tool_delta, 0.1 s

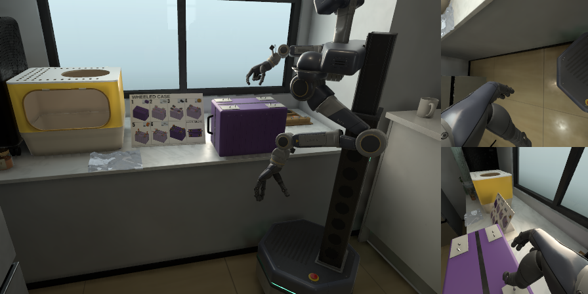R 202 364 1701, -25 81 -54, -86 7 50, 55, tips 15 12 125, 24 81 125, 6 82 125, -10 40 66, -21 39 59. L 239 688 1051, 24 86 -45, 79 -44 -43, 96, tips 15 12 123, 21 -106 124, 4 -106 125, -13 -107 122, -28 -104 102. Base. Camera 1392, 1 41 91, 100 -3 0

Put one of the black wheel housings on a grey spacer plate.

R477532476481508523499t500500500i501500500m500500500r500500500l500500500 L500500500 B500500500
